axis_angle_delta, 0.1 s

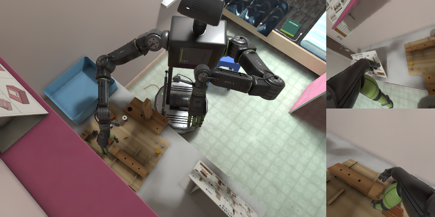R 577 -407 76, 23 36 -91, 93 -36 9, 63, tips 15 8 125, 23 86 125, 6 87 125, -10 40 66, -22 39 60. L 427 -4 352, 0 0 -100, -100 0 0, 96, tips 15 12 123, 21 -106 124, 4 -106 125, -13 -107 122, -28 -104 102. Base. Camera 762 -107 1261, -36 -3 -93, -11 99 1

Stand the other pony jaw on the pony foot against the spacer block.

right position: 0.6 -0.1 -0.4; rotation: 0.26 0.50 -0.82 7.3; gripper: 6.3; thumb: 0.0 0.0 0.0; index: 0.0 0.0 0.0; middle: 0.0 0.0 0.0; ring: 0.0 0.0 0.0; little: 0.0 -0.1 0.0
left position: 0.0 0.0 0.0
base: 0.0 0.0 0.0
